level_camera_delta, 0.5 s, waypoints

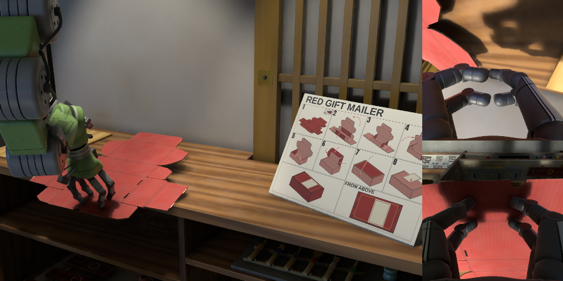R -331 568 1256, 14 96 26, -89 1 46, 49, tips 19 -33 147, 18 32 146, -18 33 147, -18 -33 147. L -428 498 1621, 68 70 21, -58 33 75, 0, tips 0 1 146, 18 -13 112, -18 -10 111, -18 10 111. Base. Camera 572, 0 31 95, 100 2 0

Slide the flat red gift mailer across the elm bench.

R500500500500500500499t500501500i500501501m500501499r500499499 L545547481494499480500t500499501i500501497m500498497r500501497 B500500500
